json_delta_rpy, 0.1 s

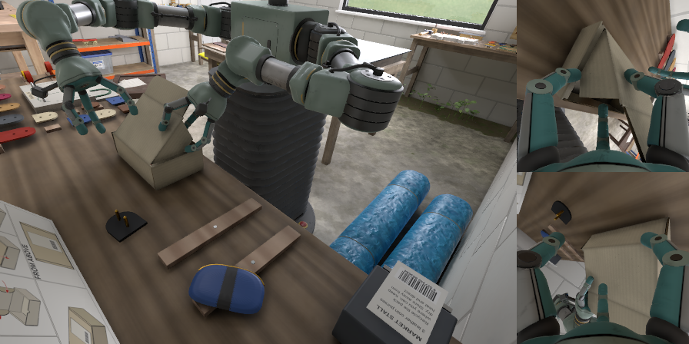R 601 1 935, -12 55 -82, -85 -49 -21, 119, tips 0 -68 147, 58 34 147, -58 34 147. L 476 115 910, 54 -38 -75, 75 -19 64, 72, tips 0 43 147, 38 -22 147, -39 -22 146. Base. Camera 768 664 1242, -59 -55 -59, -71 70 6

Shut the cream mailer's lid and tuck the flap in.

{"right": {"position": {"x": -3.1, "y": 8.8, "z": -7.3}, "grip": 0.88}, "left": {"position": {"x": -0.1, "y": 0.3, "z": 0.0}, "grip": 0.40}}
